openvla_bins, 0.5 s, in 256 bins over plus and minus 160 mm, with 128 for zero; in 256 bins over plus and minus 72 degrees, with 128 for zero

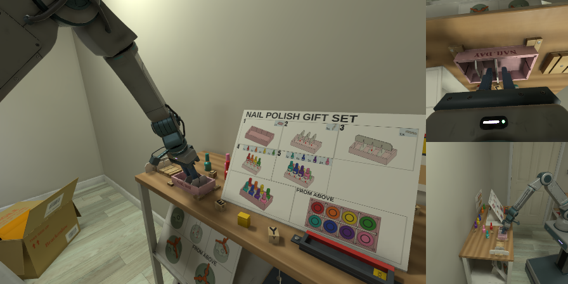R -74 125 694, 31 81 50, -72 -14 68, 21. Base. Camera 341, -6 -96 -27

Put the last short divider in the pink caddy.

126 113 124 128 128 128 49 128 128 128
